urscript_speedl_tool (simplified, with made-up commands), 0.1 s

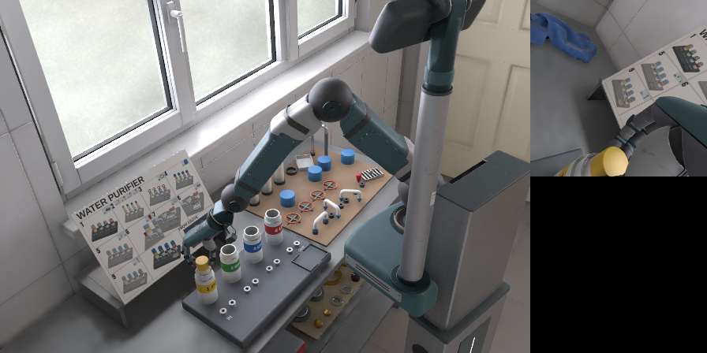R -239 986 1019, -1 100 -1, -100 0 5, 29, tips 15 23 124, 21 67 126, 3 67 125. Base. Camera 1166, -4 57 82, 100 6 0

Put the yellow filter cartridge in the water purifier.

speedl(in_tool([-0.001, 0.006, 0.041, 0.00, 0.00, 0.00]), a=5)
rq_move(218)
set_thumb([0.000, 0.000, 0.000])
set_index([0.000, 0.000, 0.000])
set_middle([0.000, 0.000, 0.000])
set_base([0.000, 0.000, 0.00])
